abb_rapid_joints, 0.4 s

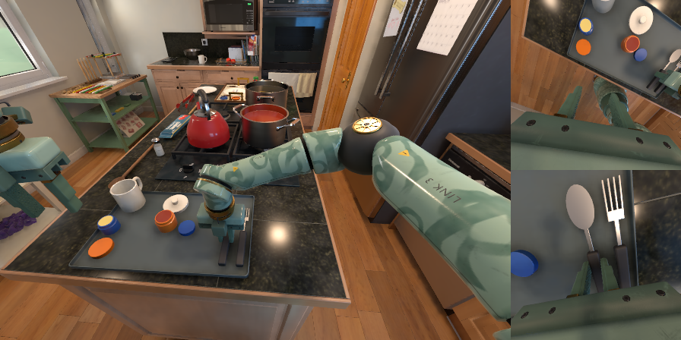R joints 98 5 -113 86 -109 80 -110, 444 15 22, 0 -1 -100, -23 -97 1, 19. L joints 141 57 -124 113 147 -105 82, 411 292 249, 0 0 -100, 0 -100 0, 50. Torso joints 371. Base. Head -10 39. Camera 139 -15 505, 76 -13 -63, -17 -98 0
T_ROB_R: MoveAbsJ [97.9,4.8,-113.1,86.2,-108.9,80.2,-109.6], vmax, fine, tool0;
T_ROB_R: g_MoveTo 19.0;
T_ROB_L: MoveAbsJ [140.7,57.0,-123.5,113.0,147.1,-105.3,81.8], vmax, fine, tool0;
T_ROB_L: g_MoveTo 50.2;
Set_torso [371.0];
Set_base [0.0,0.0,0.0];
Set_head [-10.0,39.0];

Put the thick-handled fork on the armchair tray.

T_ROB_R: MoveAbsJ [104.9,9.9,-110.7,92.6,-105.5,84.4,-111.2], vmax, fine, tool0;
T_ROB_R: g_MoveTo 0.0;
T_ROB_L: MoveAbsJ [134.0,48.0,-120.6,114.5,142.1,-96.1,84.5], vmax, fine, tool0;
T_ROB_L: g_MoveTo 27.2;
Set_base [0.0,-0.1,0.0];
